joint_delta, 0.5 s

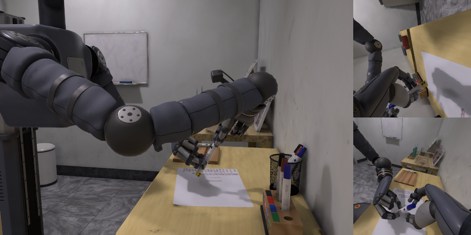R joints 62 23 -49 70 103 -90 -32, 532 -53 157, -45 17 -88, 18 98 9, 26, tips 15 27 124, 24 69 125, 6 67 125, -9 40 62, -21 39 56. L joints 19 24 -43 118 42 -44 -81, 489 -35 86, 83 -29 -47, 33 94 0, 10, tips 15 -34 124, 23 -60 126, 6 -60 125, -10 -43 56, -22 -41 51. Torso joints 625. Base. Camera 473 -866 354, -7 98 -16, 100 7 0

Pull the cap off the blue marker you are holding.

R505498501494501496500502t500499501i500501500m500501501r500500504l500500503 L500500500500500500500490t502478492i498513495m500509496r500500500l500500500 B500500500
